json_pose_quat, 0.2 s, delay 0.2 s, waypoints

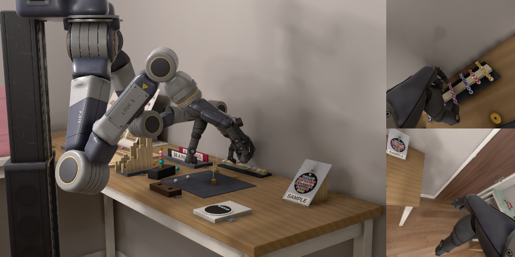R 349 -349 252, 0 0 -100, 100 0 0, 96, tips 15 -12 123, 21 106 124, 4 106 125, -13 107 122, -28 104 102. L 565 453 40, 0 0 -100, -86 -50 0, 36, tips 15 -12 114, 15 -82 115, 6 -44 69, -10 -40 61, -21 -39 55. Base. Camera 182 -1493 528, 10 98 -18, 99 -11 -2
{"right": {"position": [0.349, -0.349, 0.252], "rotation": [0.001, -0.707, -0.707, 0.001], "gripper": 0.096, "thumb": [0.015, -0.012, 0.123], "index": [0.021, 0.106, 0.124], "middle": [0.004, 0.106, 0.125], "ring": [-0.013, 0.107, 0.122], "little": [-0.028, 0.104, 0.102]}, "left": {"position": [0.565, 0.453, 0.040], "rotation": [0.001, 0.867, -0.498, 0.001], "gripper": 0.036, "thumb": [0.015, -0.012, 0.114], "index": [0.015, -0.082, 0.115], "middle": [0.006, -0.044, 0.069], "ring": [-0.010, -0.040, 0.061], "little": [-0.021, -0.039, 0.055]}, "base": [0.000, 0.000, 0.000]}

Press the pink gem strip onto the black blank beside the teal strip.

{"right": {"position": [0.348, -0.350, 0.252], "rotation": [0.001, -0.707, -0.707, 0.000]}, "left": {"position": [0.550, 0.367, 0.055], "rotation": [0.000, 0.790, -0.614, 0.000], "gripper": 0.021, "thumb": [0.015, -0.018, 0.113], "index": [0.016, -0.075, 0.114], "middle": [0.006, -0.044, 0.064], "ring": [-0.010, -0.040, 0.058], "little": [-0.021, -0.040, 0.052]}}
